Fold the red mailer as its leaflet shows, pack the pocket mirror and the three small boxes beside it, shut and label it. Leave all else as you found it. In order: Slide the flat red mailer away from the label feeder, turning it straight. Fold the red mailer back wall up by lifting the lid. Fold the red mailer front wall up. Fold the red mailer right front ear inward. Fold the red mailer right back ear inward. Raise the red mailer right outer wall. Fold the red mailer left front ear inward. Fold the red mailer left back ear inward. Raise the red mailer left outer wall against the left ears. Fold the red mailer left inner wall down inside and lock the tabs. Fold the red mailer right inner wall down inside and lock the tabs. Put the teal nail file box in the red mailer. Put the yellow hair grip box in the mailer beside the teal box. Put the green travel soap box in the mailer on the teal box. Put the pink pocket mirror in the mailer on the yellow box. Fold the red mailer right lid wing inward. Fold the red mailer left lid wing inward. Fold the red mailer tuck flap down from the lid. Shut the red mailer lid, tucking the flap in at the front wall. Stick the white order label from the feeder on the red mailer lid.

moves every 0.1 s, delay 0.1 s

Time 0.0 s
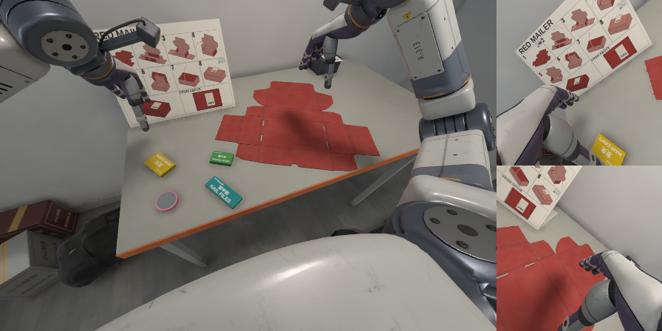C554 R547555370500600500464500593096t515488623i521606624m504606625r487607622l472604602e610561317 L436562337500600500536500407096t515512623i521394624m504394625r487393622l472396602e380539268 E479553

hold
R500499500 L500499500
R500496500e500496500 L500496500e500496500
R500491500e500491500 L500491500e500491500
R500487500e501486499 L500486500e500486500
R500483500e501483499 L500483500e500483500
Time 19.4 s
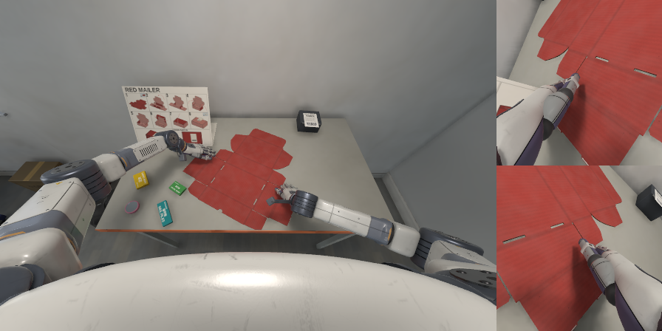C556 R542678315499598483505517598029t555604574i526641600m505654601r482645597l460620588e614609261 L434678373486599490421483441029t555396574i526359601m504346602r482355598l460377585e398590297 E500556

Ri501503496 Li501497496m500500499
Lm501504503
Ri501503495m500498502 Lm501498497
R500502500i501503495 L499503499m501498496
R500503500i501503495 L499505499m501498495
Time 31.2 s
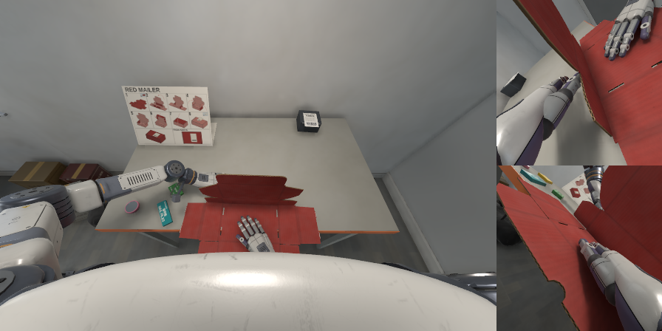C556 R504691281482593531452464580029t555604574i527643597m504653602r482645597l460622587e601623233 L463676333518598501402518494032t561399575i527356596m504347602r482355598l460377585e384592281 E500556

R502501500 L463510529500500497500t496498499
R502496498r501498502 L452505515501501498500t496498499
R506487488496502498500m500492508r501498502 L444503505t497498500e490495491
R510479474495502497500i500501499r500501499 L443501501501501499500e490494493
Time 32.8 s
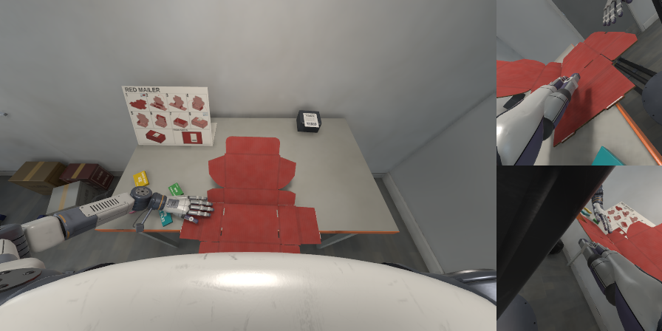C556 R517690234474594522428466560029t555604574i527644597m504653602r482645598l460622587e617609222 L442685307533594506406532507030t556396575i527356596m504347602r482355598l460377585e373592258 E500556

L558503498e515515514
L557503497e517516516
L553502497e518515517
L546502497e517512516
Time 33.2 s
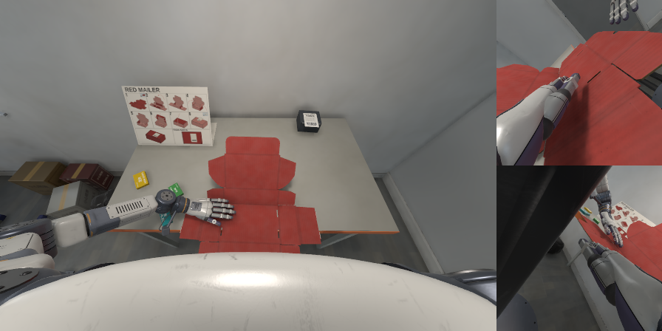C556 R516690233474594522428466561029t555604574i527644597m504653602r482645598l460622587e617609222 L465686306533594506406532507030t556396575i527356596m504347602r482355598l460377585e379598263 E500556

L529501499
L512501500
L501500500
hold
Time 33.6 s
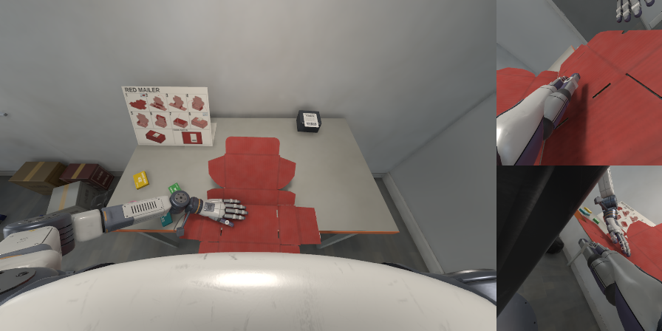C556 R516690234474594522428466561029t555604574i527644597m504653602r482645598l460622587e617609222 L475687305533594506406532507030t556396575i527356596m504347602r482355598l460377585e384602268 E500556

hold
R502511499500499500500 L502506497
R503520501 L504511495500499500500
R503519510500499500500 L504514495
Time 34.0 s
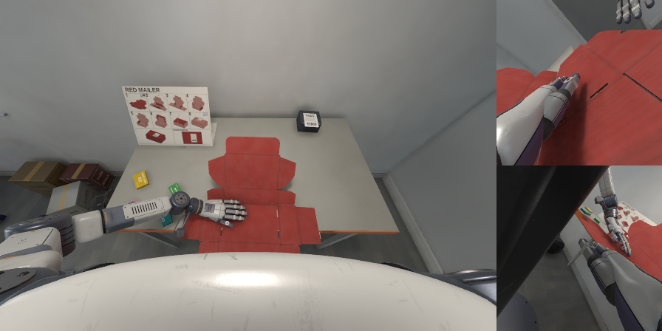C556 R517691233474594522428466560029t555604574i527644597m504653602r482645598l460622587e616610222 L475688305533594506406532507030t556396575i527356596m504347602r482355598l460377585e384602267 E500556

R502510521 L502512498
R502498527 L500509500
R502488527 L500508500i501502502
R501477521l500500499e512490510 Lm501503503
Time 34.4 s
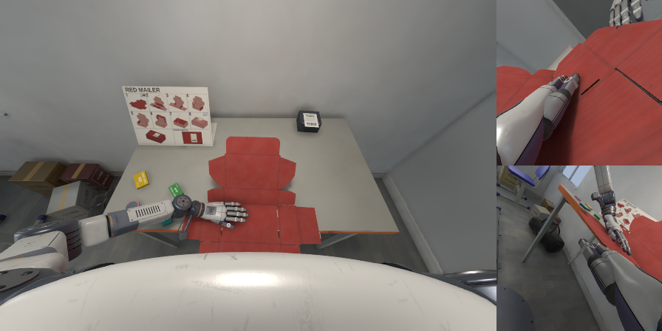C556 R518695241474594521427466560029t555604574i527644597m504653602r482645598l461622587e616611226 L477692304534594506406534506032t555396574i526354594m504344599r482355597l460377585e387606266 E500556

R501469517l499502497 Li501504504m501503504
R500466517r500497502 Lm502504505
R500468521r499501498 Li502503504r501501501
R500474527l498504494 Lt501502503
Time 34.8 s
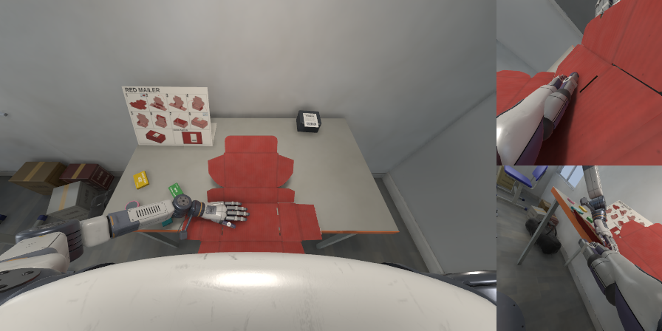C556 R518684248474594521427466560029t555604574i527644597m504653602r483642601l462619590e620607229 L477691304536593506407535505030t555395572i525354593m503344599r482355597l460377585e387606265 E500556

R500480533r499504495l498505492 Lm503505505
R500488536l497505491 Li503505507m503505506
R500495537l497505491 Lt502503504i503506507m504506506
R500502534l497504492e499502518 Lt502503503i503506507m504506507
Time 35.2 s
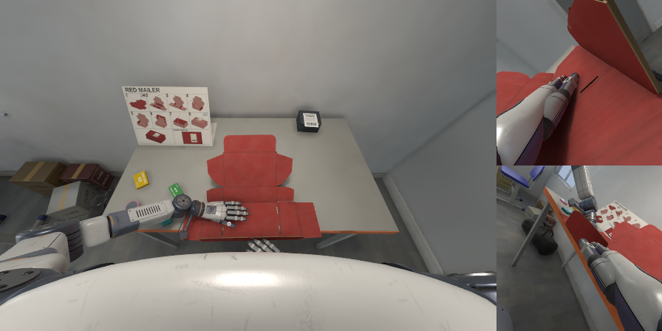C556 R518678260474594521427466560029t555604574i527644597m504653602r484644598l461621587e624603233 L477692305535593506406535504031t555396574i526354594m503345600r482355597l460377585e387606265 E500556

R501507528r497502498l498502495 Lt503502502i503505505
R501509521l499500499 Lt502502501i503505506m504506507
R501509515r495501498l501499503 Li503506506m505506507
R500506510r494501498l501499504 Lt500501501i503507507
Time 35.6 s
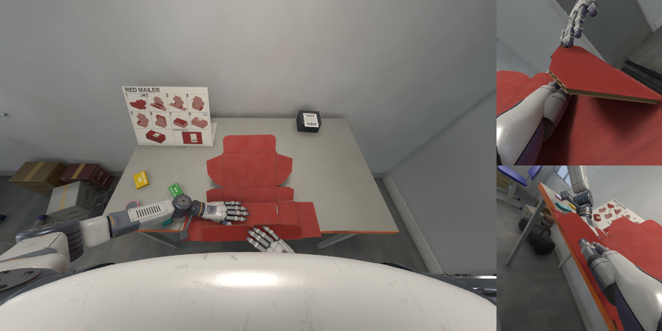C556 R519680270473594522427466559029t555604574i527644597m504653602r485646596l459624581e623604239 L477691305535593506407535504031t556397575i526355595m503346601r483355597l460377585e387606265 E500556

R501503505 Lt501501501i503506506
R501498497r494500499l501499503 Lt501501500i503507507
R502494489r495499502l500499501 Lt502501500m505506506
R504491477r495498503l500499501 Lt501501500
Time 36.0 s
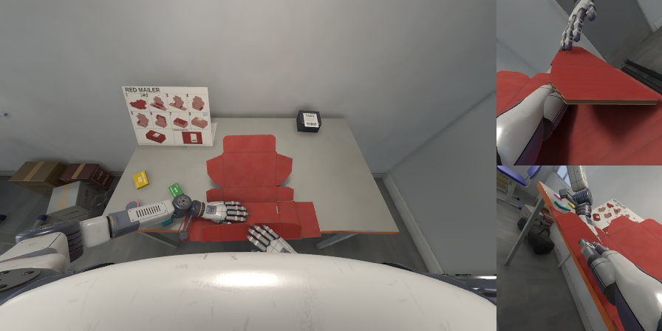C556 R519680270473594522427465559029t555604574i527644597m504653602r482647594l460623585e623605239 L477691304536593506407535504031t557397575i527356596m504346601r483356598l460377585e387606265 E500556

R506491466 Lt500500499
R508498460e506492482 Lt503501499
R509507460r499499501e503495484 Li502507508m504506507
R509515464r500499501 Lt498499500
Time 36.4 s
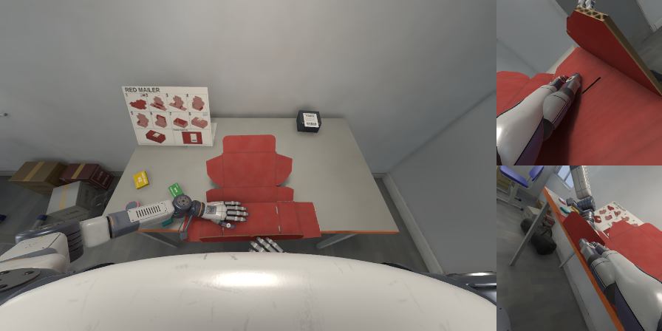C556 R521678257473594522427466559029t555604574i527644597m504653602r478645597l460622585e625601233 L477691305536593506407536505032t558398574i527356596m504346601r483356598l460377585e387606265 E500556

R508517472r503500501 Lt499499500m504507507
R505512483r504500500 Lt497498500m504506506
Lm504506506
Rr501501498 Li501507507m504507507
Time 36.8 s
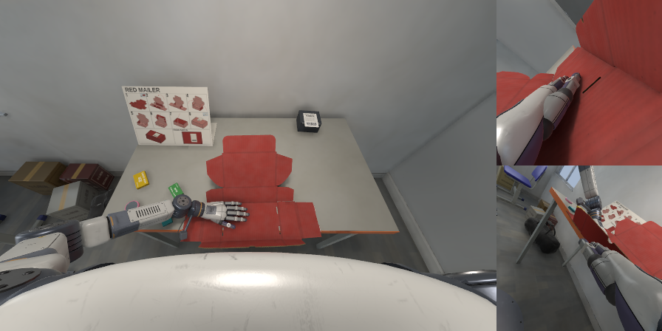C556 R524683247473594522427466560029t555604574i527644597m504653602r482644598l460622585e625601229 L477691304536593506407536505030t557397574i528356596m505346602r483356598l460377585e387606265 E500556

Rr500502497
hold
R500500500 Li501508508
R502499500500499499500
R513495501496498496500r500503497 Li500508508
R525490503493497492500
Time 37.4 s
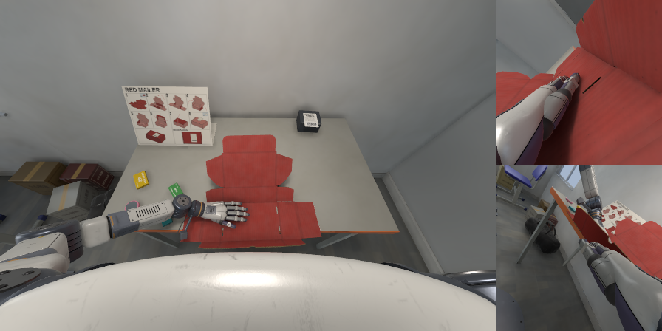C556 R525683246474594521427466559029t555604574i527644597m504653602r482643601l460622585e625601229 L477691304536593506407536505029t556396574i527356596m505347602r483356598l460377585e387606265 E500556

R535486504490496489500r500503497
R540483504488495487500r500502497
R542483503487495486500
R542483503487495486500
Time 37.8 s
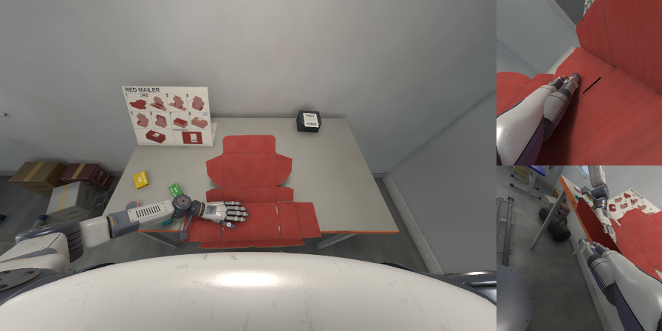C556 R538678247487599508420485558029t555604574i527644597m504653602r482645598l460622585e633588233 L477691304536593506407536505029t556396574i527357597m505347602r483356598l460377585e387606265 E500556

R543483503487495486500r500501498
R542484504487495486500r500501498
R537488505490492489500r500502497
R530493507493489492500r500502497 Lm503506507
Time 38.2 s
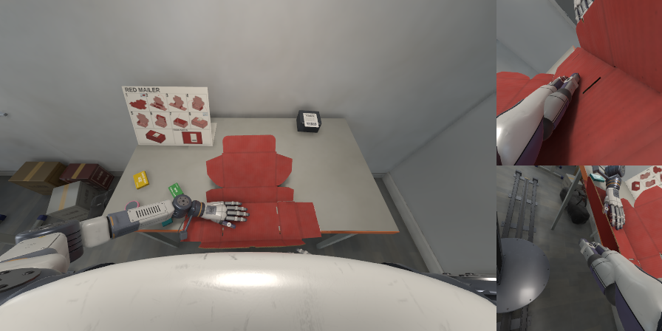C556 R554672248504600492416508554029t555604574i527644597m504653602r483643600l460622585e640571240 L477691304536593506407536505029t556396574i527357597m505347602r483356598l460377585e387606265 E500556

R524497510496485496500
R519501512499482500500
R516503515500481502500
R514503518500481502500 Li500508508m504506506
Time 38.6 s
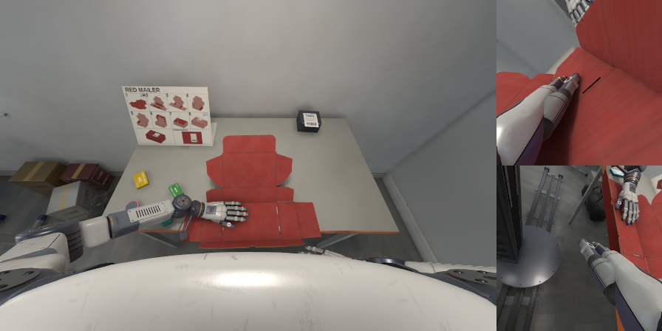C556 R566669251516598486410520538029t555604574i527644597m504653602r483642601l460622585e641562241 L477691304536593506407536505030t556396574i527356597m504346602r483356598l460377585e387606265 E500556

R510501526500483503500 Lm504505506
R507500532500486504500
R504500540499488505500 L497507498i500508509m504505505
R502501547499487506500 Lm504506506
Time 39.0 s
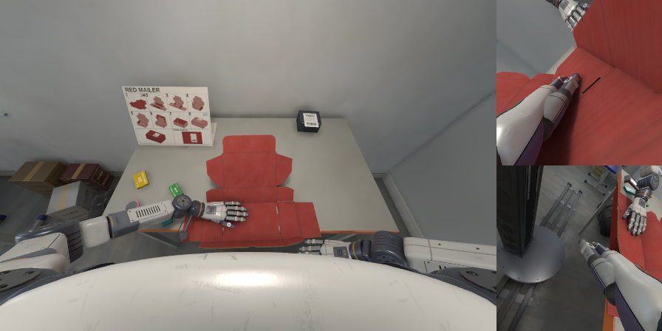C556 R571670260515598490402516514029t555604574i527644597m504653602r483642601l460622585e641561243 L477691304536593506407536505030t556396574i527356596m504346602r483356598l460377585e387606265 E500556

R496502550498487508500 Li501508509
R492504549498489510500l499501499e491521530 Li501507507
R483506545498492511500r498503496 Li501508508
R474507539499495511500 Lm503504504
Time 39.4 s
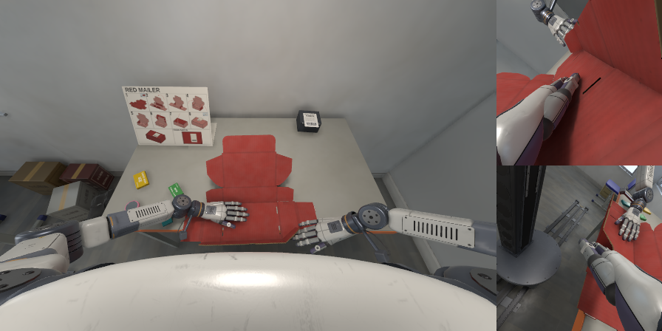C556 R571671278507599490400507496029t555604574i527644597m504653602r485642602l460622585e639568252 L477691304537593507407536505029t556396574i526357598m505347603r483356598l460377585e387606265 E500556

R477510535499498512500r497504494 Li501506507m503504503
R492513536499501512500r499504496 Lm503504503
R512514535499504511500 Li501506506m503504502
R529512532500504510500m499501499r500503496 Lm503503501
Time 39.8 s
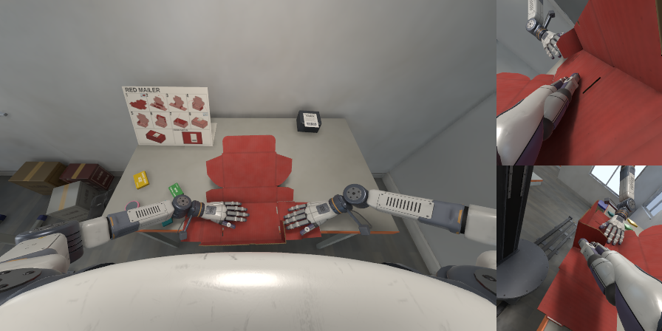C556 R562675296490599488401488490029t555604574i527644597m505653603r482643600l460623585e634579262 L477691304537593507407536505029t556396574i527357598m505347603r483356598l460377585e387607265 E500556

R540510529500504508500 Li501507507m503502500
R542509528500503506500r501500500 Li501506506m502504502
R535508532500503504500r500499501 Lm501500499
R525505540500503502500r500499501e486512521 Lm501499499
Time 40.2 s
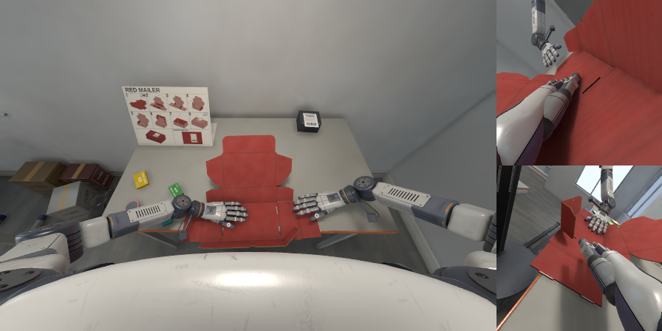C556 R575679308477597488403476496030t555604574i527643597m504654602r482646597l460623585e631584264 L477691304536593506407536505029t556396574i526357598m506348601r483356598l460377585e387607265 E500556

R513505546500503500500e481513529 Li503506505m500502503
R504507550e474517534 Li503506505m500502503
R492508542500501499500e473516531 Li503506505m498498499
R480507530e478512524 Li503505504m498498499
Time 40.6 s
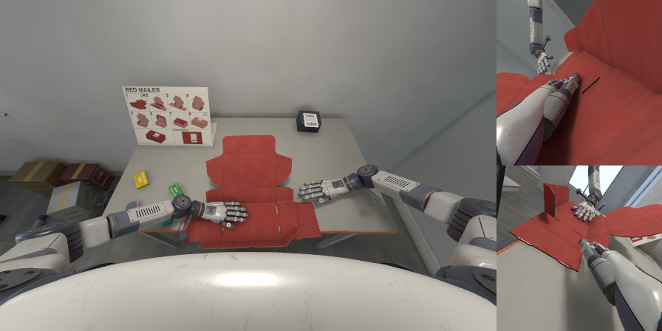C556 R582681326474596489403474499030t555604574i527643597m504654602r482645598l460623585e623590274 L477691304536593506407536506029t556396574i526357597m507347601r483356598l460377585e387607265 E500556

R471503511e491504511 Li504504503m498500501
R466498494499500500500 Li504503502m499502503
R472492477497500500500 Li504504502
R482487463495499500500i500500499 Li504502501
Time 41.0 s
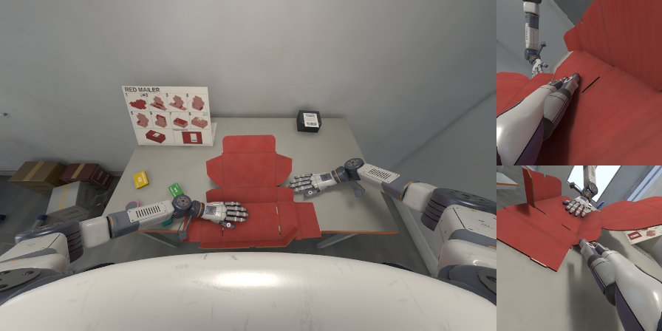C556 R573683332475596489403474500030t555604574i527643597m504654602r482645598l460623585e618593279 L477691304536593506407536506030t556396574i526356596m505345600r483356598l460377585e387606265 E500556

R487486457494498500500 Li504502500
R482488456494498501500i502501499e517486483 Lr499500501
R479492460496499501500 Li502503502m499504504
R483496465498500501500m501500500 Li502504503m498504505
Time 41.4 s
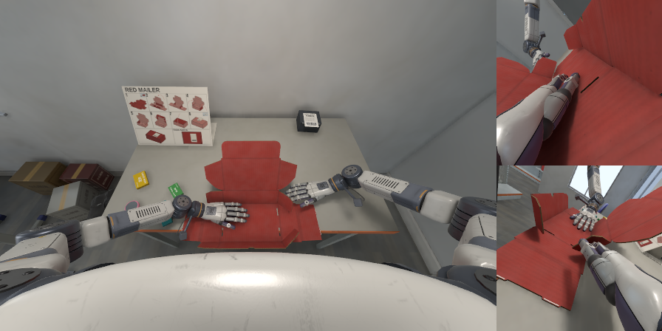C556 R564677316475595481403475500029t555604574i525643597m504654602r482645598l460623585e625588272 L477692304535593506407535506031t556396574i528355593m505344599r483354596l460377585e387606265 E500556

R499502468499502501500 Lt500501501i501504504m498505506r500503503
R521506470500504502500 Li500504505r500504504
R539508474501506503500m502500499 Lt500501502m498506507r500503503
R547508481503508503500i499500500 Lt499500502i500504506r500501500
